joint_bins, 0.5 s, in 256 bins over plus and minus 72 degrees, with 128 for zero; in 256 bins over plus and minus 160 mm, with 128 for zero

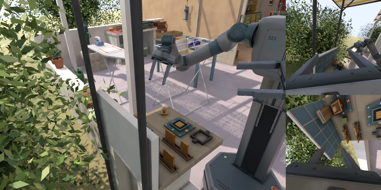R joints 15 51 13 124 -110 88 -34, 574 -412 1172, 63 33 -70, -72 58 -38, 70. L joints 34 17 -13 134 -118 72 17, 567 20 1322, 50 -86 -12, -81 -51 30, 128. Torso joints 861. Camera 1176 265 1583, -52 -70 -49, -79 61 -4

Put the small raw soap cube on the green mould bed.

138 122 102 100 123 129 104 139 128 128 128 128 128 128 128 255 128
